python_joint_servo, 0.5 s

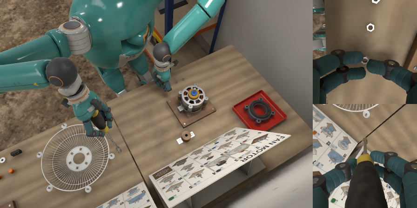R joints 124 112 -69 121 105 -90 -84, 439 -371 261, 35 0 -94, -52 83 -19, 15, tips 0 -17 145, 12 15 146, -12 16 146. L joints 141 33 -109 118 -76 53 96, 343 -30 27, -1 -1 -100, 99 -14 0, 2, tips 0 11 129, 12 -10 131, -12 -6 129. Torso joints 386. Base. Camera 762 -419 930, -36 30 -88, 68 73 -3
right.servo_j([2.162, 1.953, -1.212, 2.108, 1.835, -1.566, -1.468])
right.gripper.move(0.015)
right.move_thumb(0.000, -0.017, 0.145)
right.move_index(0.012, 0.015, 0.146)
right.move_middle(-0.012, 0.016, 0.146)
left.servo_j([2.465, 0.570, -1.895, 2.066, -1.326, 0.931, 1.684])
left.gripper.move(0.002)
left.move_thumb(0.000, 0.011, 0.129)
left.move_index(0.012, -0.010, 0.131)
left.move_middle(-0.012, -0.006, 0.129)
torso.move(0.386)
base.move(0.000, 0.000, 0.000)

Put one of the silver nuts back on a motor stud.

right.servo_j([2.159, 1.953, -1.214, 2.108, 1.834, -1.564, -1.468])
right.gripper.move(0.000)
right.move_thumb(0.000, 0.002, 0.136)
right.move_index(0.012, -0.001, 0.139)
right.move_middle(-0.012, 0.001, 0.140)
left.servo_j([2.576, 0.695, -1.760, 1.942, -1.067, 1.146, 1.471])
left.gripper.move(0.001)
left.move_thumb(0.000, 0.008, 0.127)
left.move_index(0.012, -0.006, 0.129)
